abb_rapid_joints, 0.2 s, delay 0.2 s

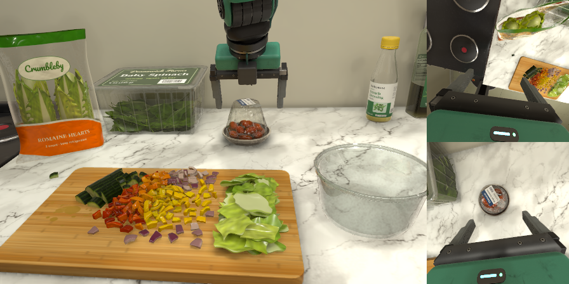R joints -58 122 22 82 107 -32 18, 663 -586 109, 40 -4 -92, -10 -100 0, 110. L joints 104 3 -92 80 -77 91 -103, 568 -111 298, 0 0 -100, 0 -100 0, 110. Torso joints 756. Camera 3 -545 326, 91 5 -42, 3 -100 -5
T_ROB_R: MoveAbsJ [-57.7,121.6,22.4,82.0,107.1,-32.4,17.6], vmax, fine, tool0;
T_ROB_R: g_MoveTo 110.0;
T_ROB_L: MoveAbsJ [103.6,2.5,-92.2,79.7,-76.5,90.8,-103.0], vmax, fine, tool0;
T_ROB_L: g_MoveTo 110.0;
Set_torso [755.8];

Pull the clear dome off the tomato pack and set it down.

T_ROB_R: MoveAbsJ [-60.5,123.0,23.8,79.7,108.2,-31.3,16.7], vmax, fine, tool0;
